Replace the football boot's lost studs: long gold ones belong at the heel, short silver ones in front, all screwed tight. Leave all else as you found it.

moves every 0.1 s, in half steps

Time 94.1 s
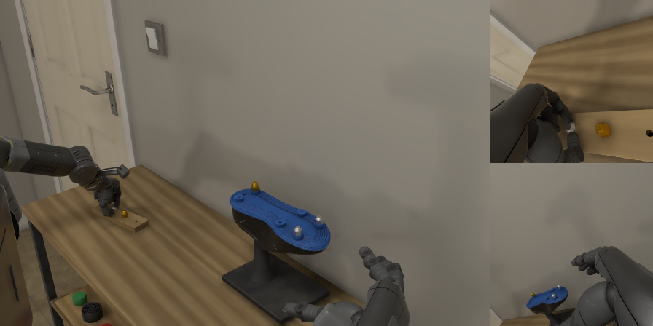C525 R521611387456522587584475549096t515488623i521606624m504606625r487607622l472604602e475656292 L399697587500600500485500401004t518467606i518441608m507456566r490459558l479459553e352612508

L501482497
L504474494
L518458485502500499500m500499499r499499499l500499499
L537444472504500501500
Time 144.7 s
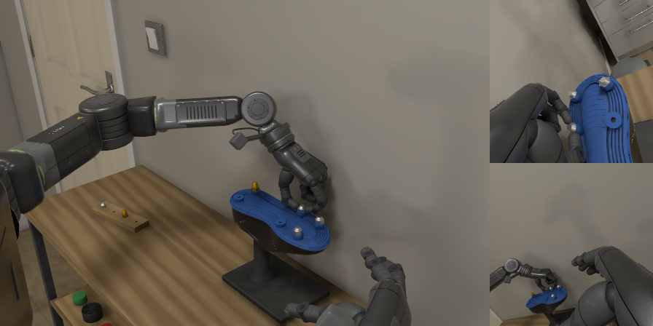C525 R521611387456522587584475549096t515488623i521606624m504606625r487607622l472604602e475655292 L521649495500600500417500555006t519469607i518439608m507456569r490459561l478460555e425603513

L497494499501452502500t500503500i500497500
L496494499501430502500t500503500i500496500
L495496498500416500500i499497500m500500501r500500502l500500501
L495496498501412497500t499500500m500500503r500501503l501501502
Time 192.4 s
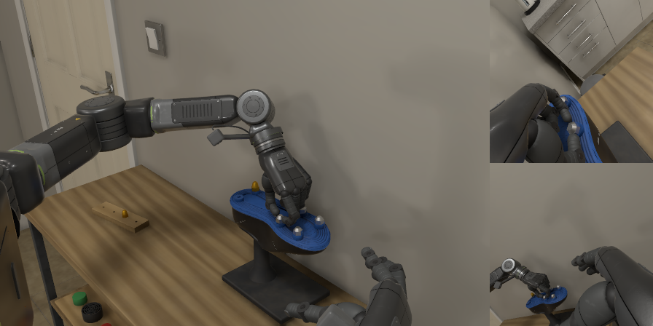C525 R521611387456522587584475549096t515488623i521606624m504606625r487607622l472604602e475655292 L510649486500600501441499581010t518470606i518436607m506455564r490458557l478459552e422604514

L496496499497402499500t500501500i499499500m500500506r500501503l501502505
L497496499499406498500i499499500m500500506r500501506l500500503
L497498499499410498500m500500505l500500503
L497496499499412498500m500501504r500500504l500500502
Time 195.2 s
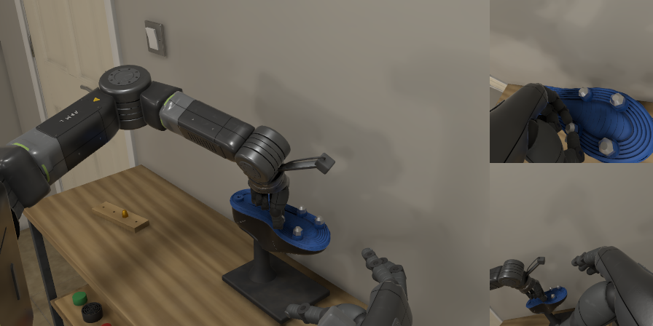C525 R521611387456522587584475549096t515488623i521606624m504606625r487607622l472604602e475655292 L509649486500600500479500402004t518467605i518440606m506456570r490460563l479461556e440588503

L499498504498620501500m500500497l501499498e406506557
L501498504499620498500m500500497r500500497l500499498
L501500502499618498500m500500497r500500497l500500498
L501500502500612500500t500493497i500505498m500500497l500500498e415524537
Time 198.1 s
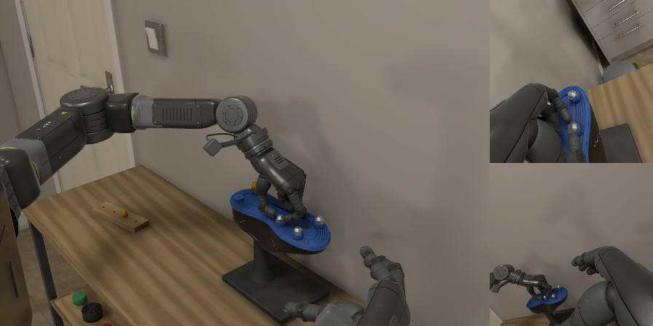C525 R521611387456522587584475549096t515488623i521606624m504606625r487607622l472604602e474655292 L509649486499600501415499552010t518471606i518435607m506456568r490459559l478459553e416601516

L497498499499410498500m500500506l500500504
L497496499499412498500m500501505r500501503l500500502
L497498499500412500500r500500502l500500502
L497498499500408500500m500500502r500500502
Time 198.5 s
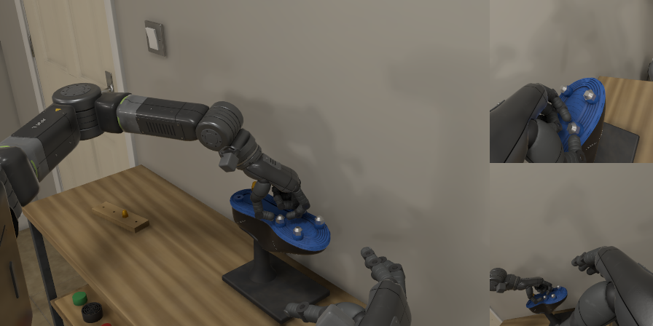C525 R521611387456522587584475549096t515488623i521606624m504606625r487607622l472604602e475655292 L509649486499600500400499494011t518471606i517435607m506457573r490460564l478460557e412599517

L497498499500402500500r500500502
L497498499500392500500r500500502l500500501
L497500497502386499500
L497500497502384499500e594486460
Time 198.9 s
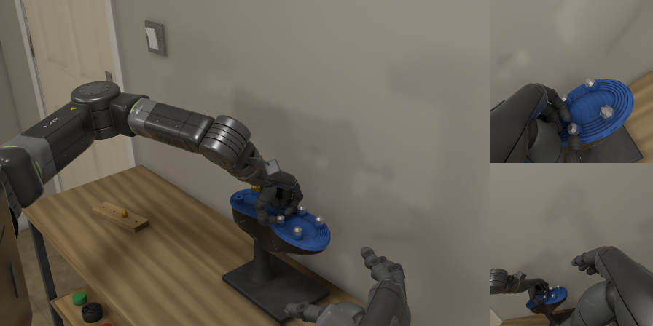C525 R521611387456522587584475549096t515488623i521606624m504606625r487607622l472604602e475655292 L509649486501600499431500428011t518471606i517435607m506456574r490460566l478460559e423597514

L497500497502382499500l500501501
L497500497501382502500e597486444
Re502500499 L496500495501388502500l501501501e587472439
L496500495501404502500e570456441
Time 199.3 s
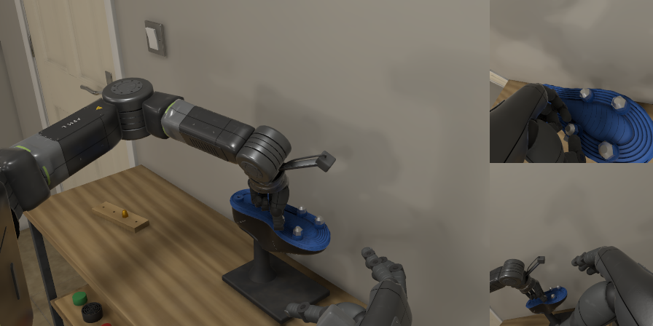C525 R521612387456522587584475549096t515488623i521606624m504606625r487607622l472604602e475655292 L509650486501600500501500400011t518471606i517435607m506456574r490460566l479461560e441594504

L495498498501430502500e547458453
L496496499501462502500
L496498499
hold
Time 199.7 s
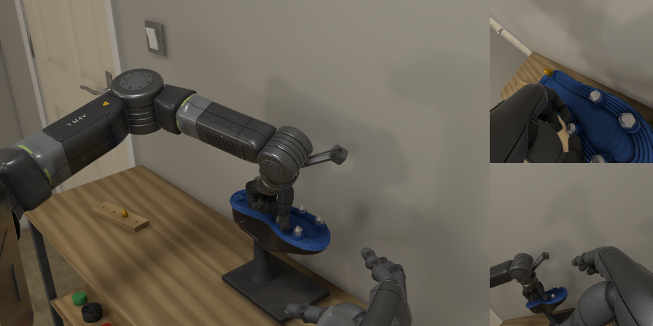C525 R521611387456522587584475549096t515488623i521606624m504606625r487607622l472604602e475655292 L508649485500600501525501403011t518471606i517435607m506456574r490460566l479461560e447589498

hold
L498498501498502501500t500498500i500501500
L498498501498504501500t500495500i501504500e497488499
L498498501500506500500e497480497
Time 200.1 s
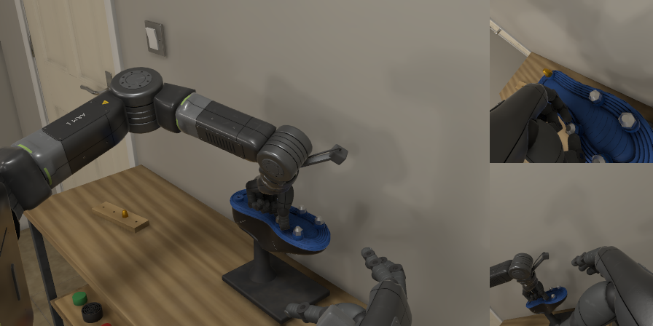C525 R521611387456522587584475549096t515488623i521606624m504606625r487607622l472604602e475655292 L508649486500600500523500403008t518469607i518437607m506456574r490460566l479461560e446588498

L497498499500506500500t500499500i499500500e499484496
L497498499500506500500t500499498i500501499m500500499r500500499l500500499e499492498
L498498501500516500500t500496497i500503498m500500497r500500497l500500498
L499498503500552500500t500493496i501507496l501500497
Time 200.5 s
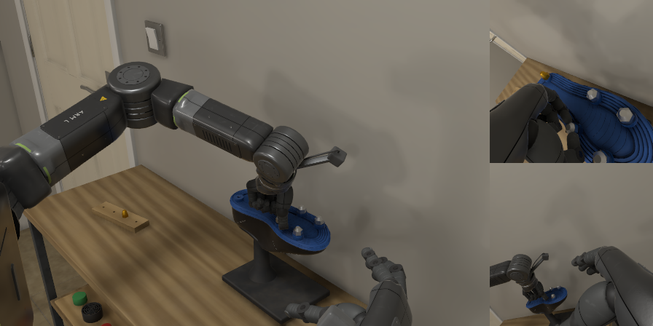C525 R521611387456522587584475549096t515488623i521606624m504606625r487607622l472604602e475655292 L509650485500600500514500401005t518467605i518439606m506456572r490460564l479461558e446585498

L497498503500590500500t501493497i501506497m500500497r500500497
L498498505499614498500t501491497i501507498m500500497r500500497l501499497
L499498504499620498500m500500497r500500497
L499498504500620500500m500500497r500500497l500500498
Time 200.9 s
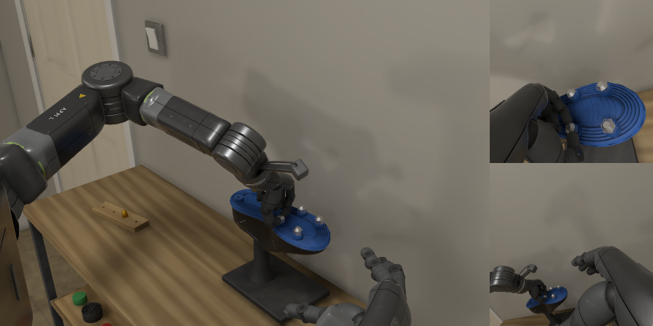C525 R521611387456522587584475549096t515488623i521606624m504606625r487607622l472604602e475655292 L509649486500600500442500419004t518467606i518440607m507456568r490460561l479460555e431587508

L501498504500620500500m500500497r500500497l500500498e404524547
L501500502500612500500t501492496i501506497m500500497l500500498
L501500502499602498500t501493497m500500497r500499497l500499498
L501500502499594498500i501505498l500499498e457520515
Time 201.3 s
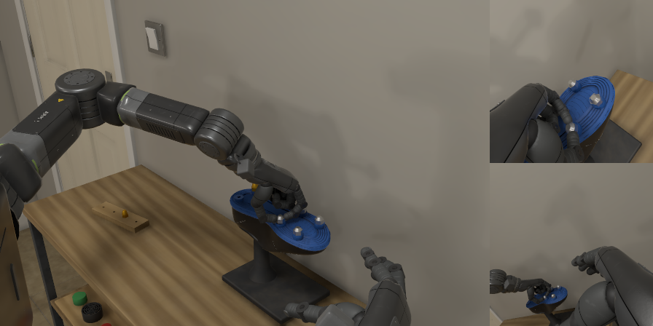C525 R521611387456522587584475549096t515488623i521606624m504606625r487607622l472604602e475655292 L509649486499600500402499480004t518467606i518440607m507456565r490460558l479460553e416591515

L502500499499590498500t501494497m500499498
L502498499499586498500t500494497r499499499l500499499
L502498499499584498500
L502498499499582498500i500504498r500499499l500499499e515530501
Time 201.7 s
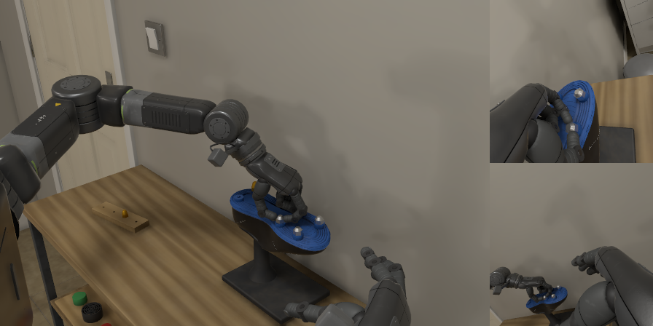C525 R521611387456522587584475549096t515488623i521606624m504606625r487607622l472604602e475655292 L509649486500600501408499538004t518467606i518440607m507455563r490459557l478459551e413595517

Re500502500 L501498497499582498500t500495497r500498499e530544496
L501498497500592500500t500495498e549552489
L501498497498606501500
L501498496498602501500t500494498i501505498
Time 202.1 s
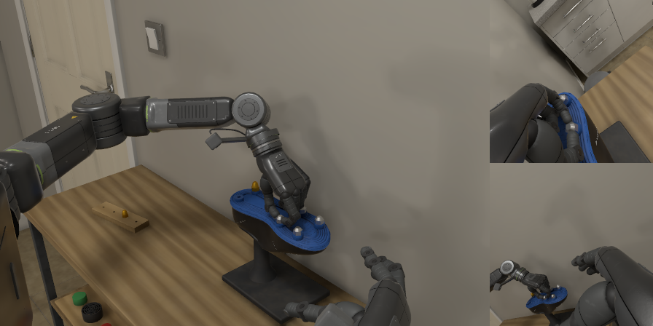C525 R521611387456522587584475549096t515488623i521606624m504606625r487607622l472604602e475655292 L510649486500600501450499587004t518466606i518439607m507455563r490457556l478458551e422603514

L501498496498588501500
L499498496500558500500
hold
hold
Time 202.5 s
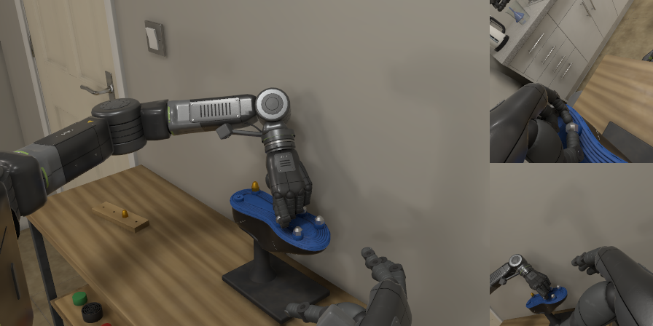C525 R521611387456522587584475549096t515488623i521606624m504606625r487607622l472604602e475655292 L510649486501600500482500598004t518466606i518440607m507455563r490457556l478458551e432605510

hold
hold
Lt500497499i500503499
L499498498500496500500t500499500i500501500
L499496498500486500500t500501500i500499500
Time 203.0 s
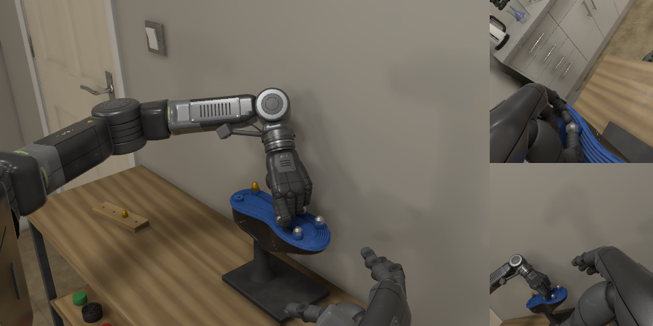C525 R521611387456522587584475549096t515488623i521606624m504606625r487607622l472604602e475655292 L510649485500600500480500598004t517467606i518440607m507455563r490457556l478458551e432605510

L499492498500470500500t500502500i500498500
L498494501500438500500t500502501i500497500
L496494501500408500500t500503501i500497500e420488533
L494496502499396498500t500502500
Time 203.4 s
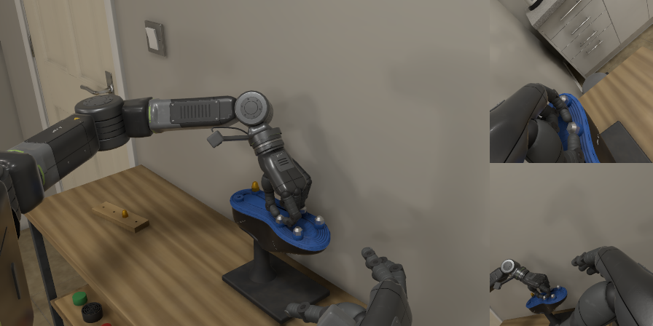C525 R521611387456522587584475549096t515488623i521606624m504606625r487607622l472604602e475655292 L510649486499600501437499578009t517470607i518436607m507455563r490457556l478458551e423604514

L496496499499400498500t500502499m500501504r500501502l500501501
L497498499499404498500i499499500m500500506r500502506l500502505
L499496498499410498500m500500506r500501504l500502504
L497496499499412498500m500500506r500503504l500500505
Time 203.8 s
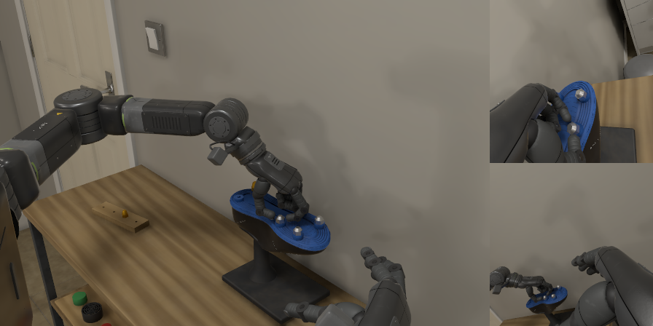C525 R521611387456522587584475549096t515488623i521606624m504606625r487607622l472604602e475655292 L509649486500600500403500525011t517471606i518435607m507456569r490459560l478460555e413601517

L497498499499410498500m500501505r500502504l501501504
L496498499500408500500m500501504l501501504
L497498499500404500500
L497498499500394500500r500499502e563484480
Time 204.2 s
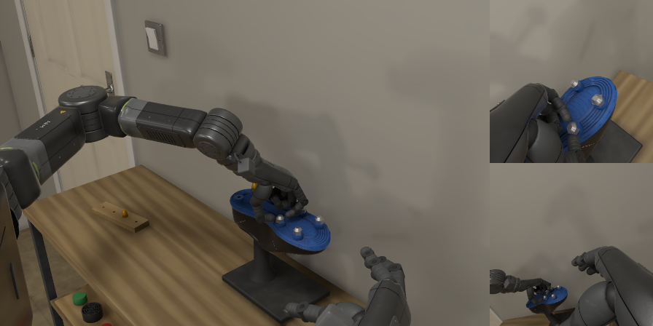C525 R521611387456522587584475549096t515488623i521606624m504606625r487607622l472604602e475655292 L509649486500600500408500461010t517471606i518435607m507457574r490461564l479461559e415600516

L497500499500386500500
L497500499502380499500
L497500497503382501500e600492452
L496500495501382502500e599488443
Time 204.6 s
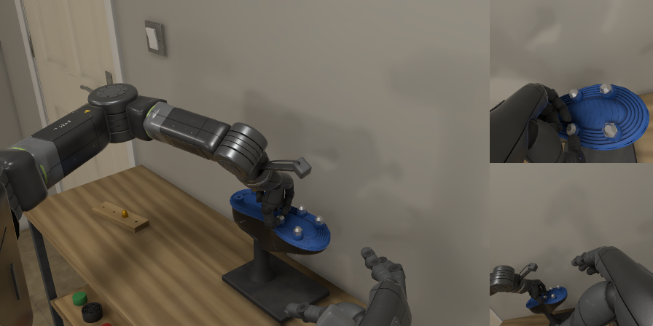C525 R521611387456522587584475549096t515488623i521606624m504606625r487607622l472604602e475655292 L509649486501600500464500407010t517471606i518435607m507457574r490460566l479461559e432598510

L496500495501388502500e587472441
Re501500502 L496500495501404502500e569460443
L495498498501430502500e546460456
L496496499501462502500
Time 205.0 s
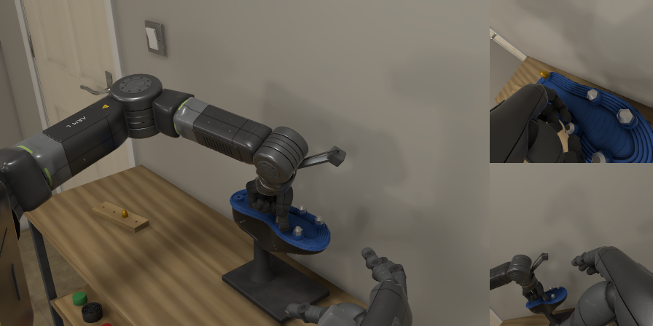C525 R521611387456522587584475549096t515488623i521606624m504606625r487607622l472604602e475655292 L508650485501600500523500403010t517471606i518435607m507457574r490460566l479461559e446591500

hold
hold
hold
L499498498500502500500t500499500i500501500e499492498
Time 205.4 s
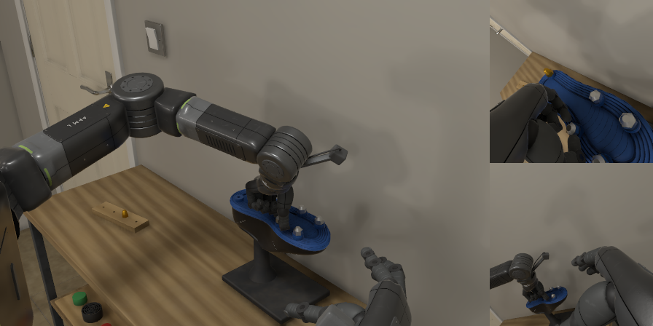C525 R521611387456522587584475549096t515488623i521606624m504606625r487607622l472604602e475655292 L508650486500600501525500403010t517471606i518435607m507457574r490460566l479461559e447590498

L499498498500504500500t500495500i500504500e497488499
L498498501500506500500e496484499
L498498501500506500500t500499500i500501500e496486499
L496498501500506500500t500498499i500502499m500500499r500500499l500499499e497488499
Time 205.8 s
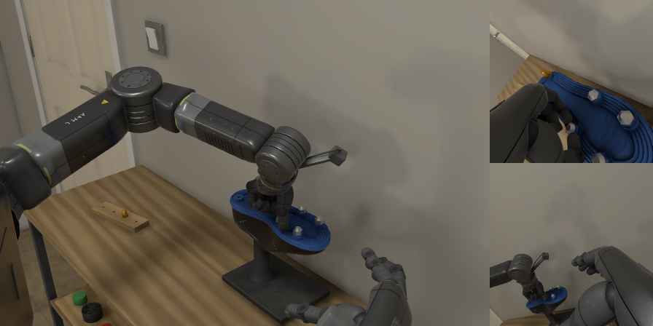C525 R521612387456522587584475549096t515488623i521606624m504606625r487607622l472604602e475655292 L508650485500600501521501402006t517469606i518438607m507457574r490460566l479461559e446588498

L496498501500516500500t501494497i501505497m500500497r500500497l501500498
L499498503500552500500t501492496i501507496l501500497
L499498504500590500500m500500497r500500497l501500497
L499498504498612501500t501491497i501507498m500500497r500500497
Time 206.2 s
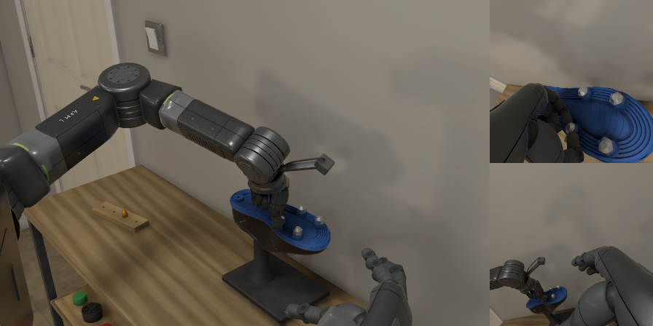C525 R521611387456522587584475549096t515488623i521606624m504606625r487607622l472604602e475655292 L508650486500600500479500402004t517467606i518440606m507457570r490460562l479461556e440587502

L499496504500618500500m500500497r500500497l500500498
L501498504500620500500t501491496m500500497r500500497l500500498
L501498502499620498500i501506497m500500497l500499498e402526548
L501498502499614498500t501493496i501505497m500500497r500499497l500499498
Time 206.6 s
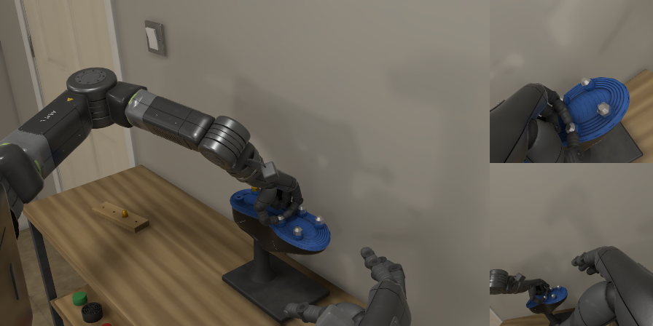C525 R521611387456522587584475549096t515488623i521606624m504606625r487607622l472604602e475655292 L509650486499600500414499449003t518467606i518440607m507457566r490460559l479460553e422591513

L501498502499606498500t501494497i501504498m500500497l500499498
L502498499499596498500t500495497m500499498
L502498499499590498500t500495498i501504499m500499498r499499499l500499499e473508508
L502498499499586498500m500499499l500499499
